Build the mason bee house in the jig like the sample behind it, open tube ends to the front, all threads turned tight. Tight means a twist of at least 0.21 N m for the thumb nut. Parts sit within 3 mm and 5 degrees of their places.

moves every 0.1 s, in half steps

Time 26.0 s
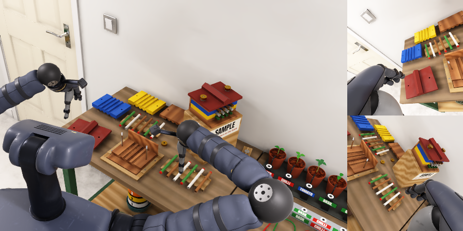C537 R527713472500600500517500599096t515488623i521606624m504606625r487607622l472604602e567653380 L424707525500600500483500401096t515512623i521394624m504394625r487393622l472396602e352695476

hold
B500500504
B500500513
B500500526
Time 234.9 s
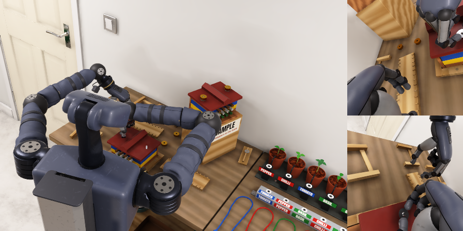C537 R466764557499600498482502598007t518531607i518562608m507545564r490542557l478541552e549708512 L459765597500600500401500512040t515480624i524426625m506425625r490460566l478461559e381726548

R500512500
R500512500
R500510500
R500506500
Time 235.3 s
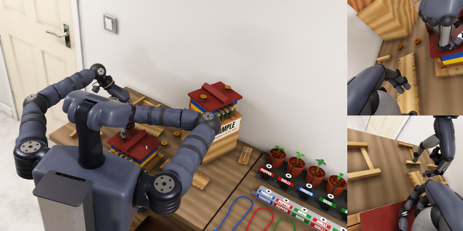C537 R466766557499600498482502598007t518531607i518562608m507545564r490542557l478541552e549709512 L459765597500600500401500512040t515480624i524426625m506425625r490460566l478461559e381726548

hold
hold
Rt500502499i500498500
Rt500500499i500499500
Rt500498500i500502500
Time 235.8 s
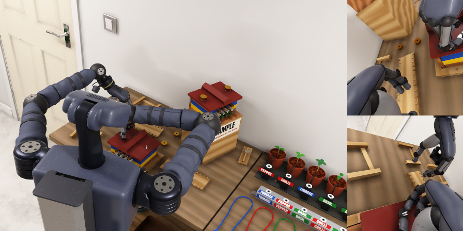C537 R466766557499600498482502598007t518531607i518562608m507545564r490542557l478541552e549709512 L459765597500600500401500512040t515480624i524426625m506425625r490460566l478461559e381726548

Rt500497500i500503500
Rt500496501i500504500
Rt500498500i500504500
Rt500499500i499504500
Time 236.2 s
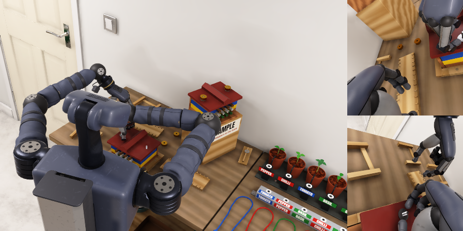C537 R466766557499600498482502598013t518527607i518565608m507545564r490542557l478541552e549709512 L459765597500600500401500512040t515480624i524426625m506425625r490460566l478461559e381726548

hold
R503490497
R511472493
R530458483i500499500m500499504r500499502l500499502
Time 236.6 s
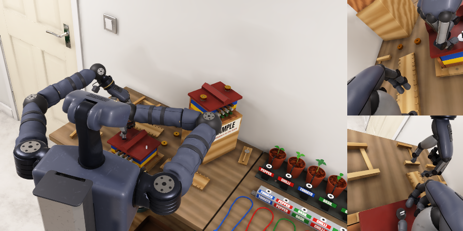C537 R467764557500600498482502598014t518527607i517568608m507545564r490542557l478541552e550708511 L459765597500600500401500512040t515480624i524426625m506425625r490460566l478461559e381726548

R554452469m500499507r500499504l500499504e548466462
R577454458500502500500m500499507l500499503
R591462450m500500506
R598472449498502499500t500501499m500500504r500499505l501499504
